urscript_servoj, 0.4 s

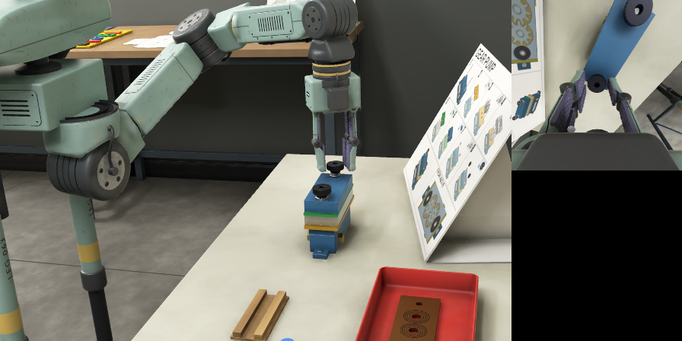R joints -74 117 73 104 60 98 -153, 649 111 985, 0 0 -100, -90 -45 0, 36. Torso joints 574. Base. Camera 920 -1076 1406, -31 89 -34, 95 31 -7
servoj([-1.2991, 2.0393, 1.2799, 1.8216, 1.0410, 1.7025, -2.6625])
rq_move(178)
set_torso([0.574])
set_base([0.000, 0.000, 0.0000])

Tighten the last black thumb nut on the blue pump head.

servoj([-1.3005, 2.0406, 1.2810, 1.8222, 1.0391, 1.6993, -2.6731])
rq_move(206)
